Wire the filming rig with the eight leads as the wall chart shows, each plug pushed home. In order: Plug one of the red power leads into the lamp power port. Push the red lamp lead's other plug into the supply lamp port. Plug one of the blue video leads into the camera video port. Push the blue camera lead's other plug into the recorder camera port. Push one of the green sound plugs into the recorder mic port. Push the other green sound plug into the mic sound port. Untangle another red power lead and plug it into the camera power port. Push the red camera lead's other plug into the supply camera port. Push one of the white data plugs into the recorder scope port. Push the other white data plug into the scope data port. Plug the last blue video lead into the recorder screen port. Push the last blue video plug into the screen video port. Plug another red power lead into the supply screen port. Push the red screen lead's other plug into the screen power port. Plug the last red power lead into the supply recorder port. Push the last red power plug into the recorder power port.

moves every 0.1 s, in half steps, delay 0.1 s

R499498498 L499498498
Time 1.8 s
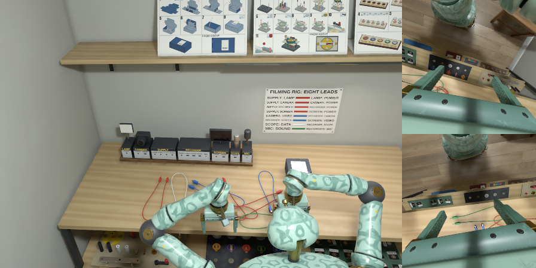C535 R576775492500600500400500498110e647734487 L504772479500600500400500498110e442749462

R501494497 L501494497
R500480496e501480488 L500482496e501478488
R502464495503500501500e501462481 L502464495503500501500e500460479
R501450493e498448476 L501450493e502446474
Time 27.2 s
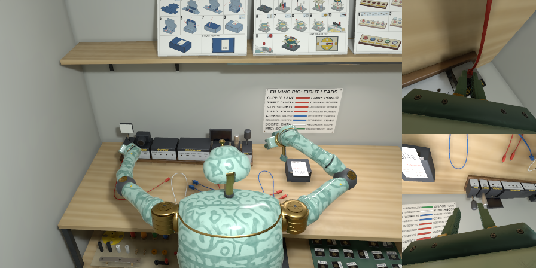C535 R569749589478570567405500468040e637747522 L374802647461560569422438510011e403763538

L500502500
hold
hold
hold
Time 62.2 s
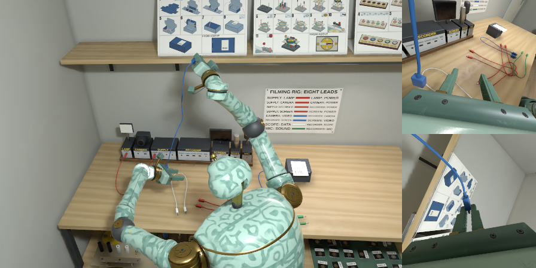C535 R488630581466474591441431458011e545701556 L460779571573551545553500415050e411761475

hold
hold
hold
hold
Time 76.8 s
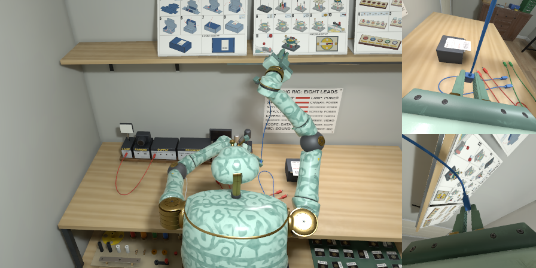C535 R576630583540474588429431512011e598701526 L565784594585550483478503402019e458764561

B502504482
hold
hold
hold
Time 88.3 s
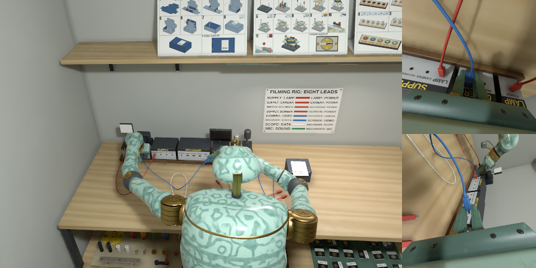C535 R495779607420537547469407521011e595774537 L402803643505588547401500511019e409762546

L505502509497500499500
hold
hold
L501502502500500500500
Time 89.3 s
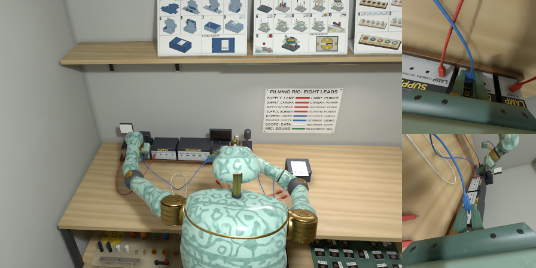C535 R495779607420537547469407521011e595774537 L402803643505589546401500511019e410761547

hold
hold
hold
L501502502
L500502496
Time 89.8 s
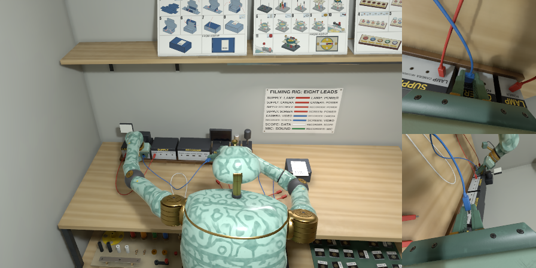C535 R495779607420537547469407521011e595774537 L402803643505589545401500511019e411761548

hold
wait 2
L502502499
hold
L500502500
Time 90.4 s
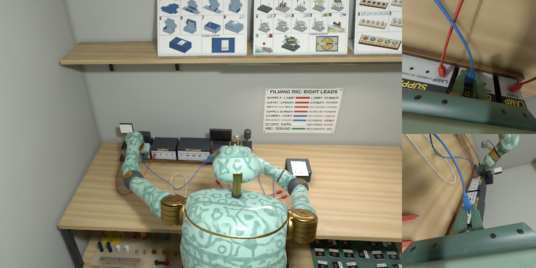C535 R495779607420537547469407521011e595774537 L402803643505589546401500511019e409762547

hold
L500502500
hold
L500502500498500501510
L500502500498500501507
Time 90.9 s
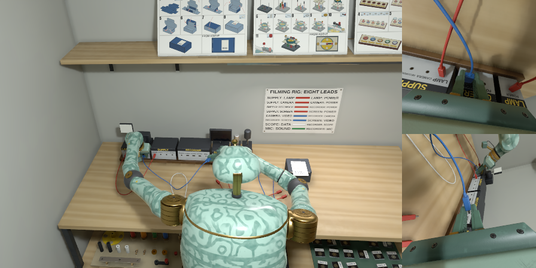C535 R495779607420537547469407521011e595774537 L402803643505589546401500511019e410762547

hold
hold
L500494496
L499480489
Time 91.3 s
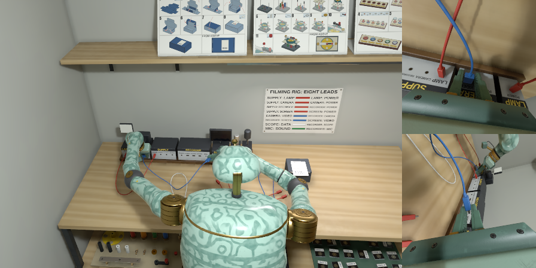C535 R495779607420537547469407521011e595774537 L402804643505589545401500511026e410761547

L502464478
L527440465498506496500
L558426455494510492500
L597438461488516490500
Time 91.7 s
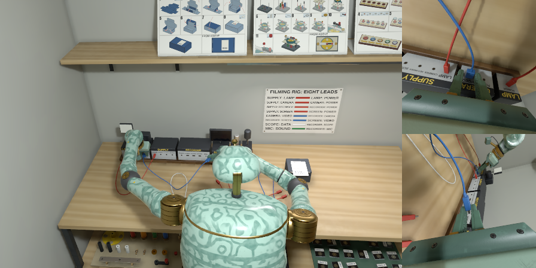C535 R495779607420537547469407521011e595774537 L404797639506589545401501512026e406760544

L629462470483520489510
L644476473482524487500
L643474466484524486500
L639468455485524485500
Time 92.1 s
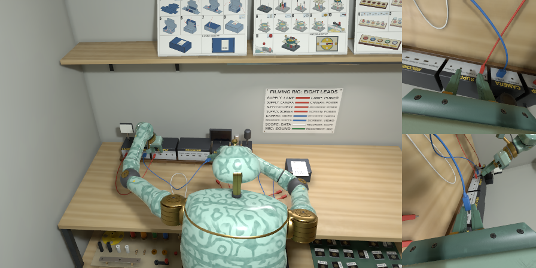C535 R495780608420537547469407521011e595774537 L428788633518592534403510524036e407758545

L634462444488524486500
L626456435490524485500
L620452424491522484500
L615448418493522483500
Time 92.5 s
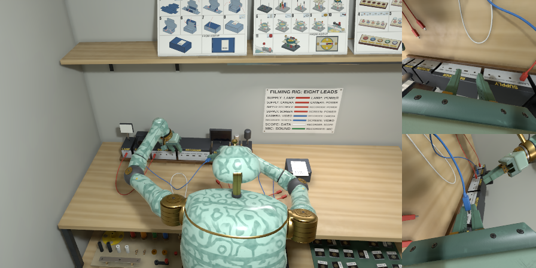C535 R495779607420537547469407521011e595774537 L455780622531592523410521538036e411756548

L609452416493520483500
L604466424492518486500
L593482437493516488500
L567500460495510491500
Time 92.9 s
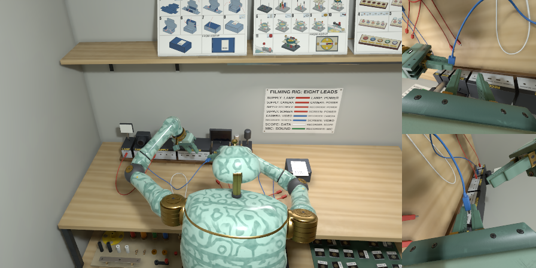C535 R495779607420537547469407521011e595774537 L478771606543589514419532549036e412754550

L540512481497506495500
L519510492
hold
hold
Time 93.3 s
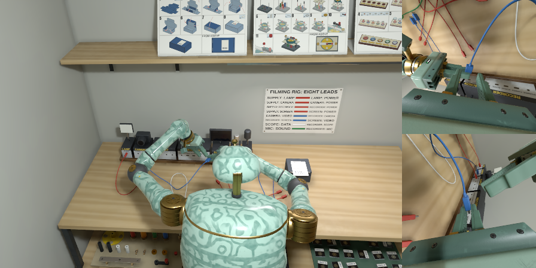C535 R495780607420537547469407521011e595774537 L488773601547588510423536552036e414755551

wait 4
L499498498
hold
L499500498
hold
L499498498
L499498498
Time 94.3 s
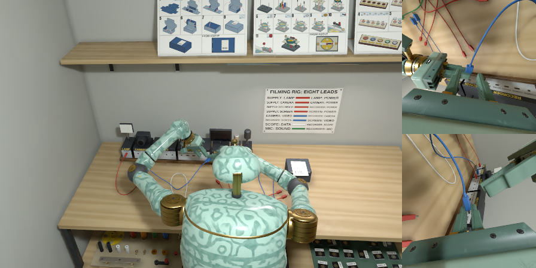C535 R495779607420537547469407521011e595774537 L488773601548587510423536552036e414756551

L502504499
L506512499
L512526501502500499500
L514536501
L516536500502498499500
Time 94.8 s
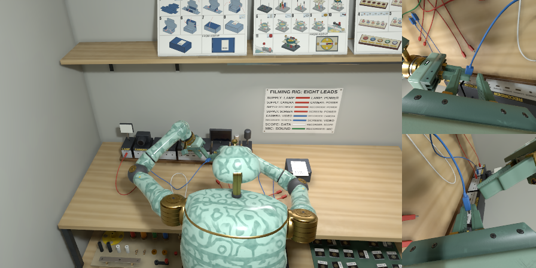C535 R495779607420537547469407521011e595774537 L489776601548587510423536552036e414757551

L514530501
L512520501
L507512501
hold
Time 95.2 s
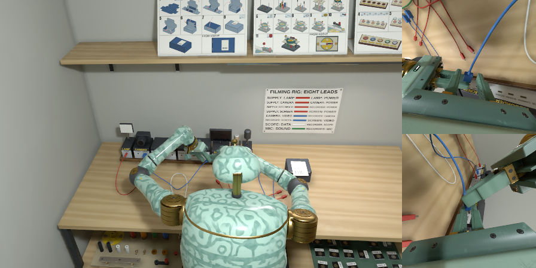C535 R495779607420537547469407521011e595774537 L492782601548587511422536552036e415761551

L502502499
hold
L501498497500500500464
L499498498
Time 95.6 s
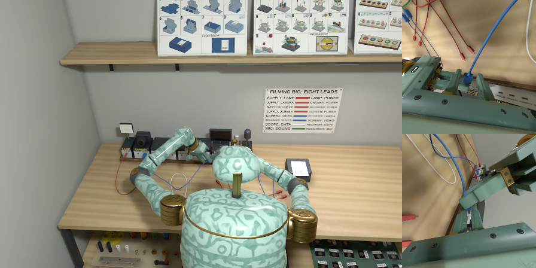C535 R495779607420537547469407521011e595774537 L493783601548587511422536552036e416761552

hold
hold
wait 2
R501498497500500500510
hold
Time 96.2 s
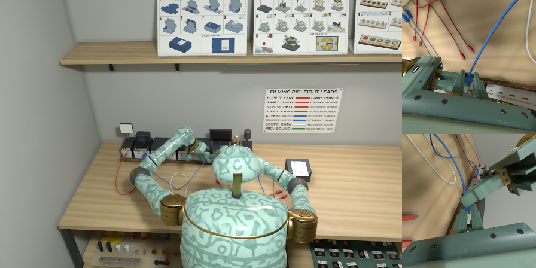C535 R495779608420537547469407521011e595774537 L493783601548587511423536552019e416761551

hold
hold
R506496494
R520490487
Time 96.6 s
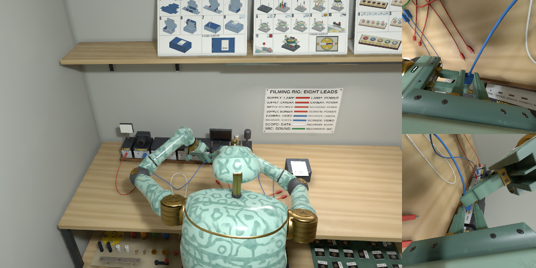C535 R495779607420537547469407521021e595774537 L492783601548587511422536552019e415761551

R543480475499500498500 L498500501
R570470458497500495500 L490502507502496504500
R576476455493498479500 L468508524504484512500
R555500468489496458500 L439516546506470524500
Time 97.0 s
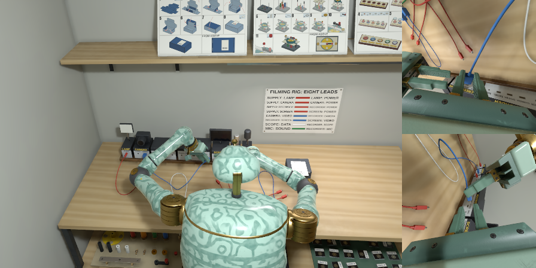C535 R506775601422540547466408522021e605772535 L491784603546588513421534550019e415761551

R534518484488496443500 L413518562507462530500
R527526490491494437500 L402512566509456534500
R525524491496492437500 L404514563511456533500
R526520493502490440500 L416526559511460528500
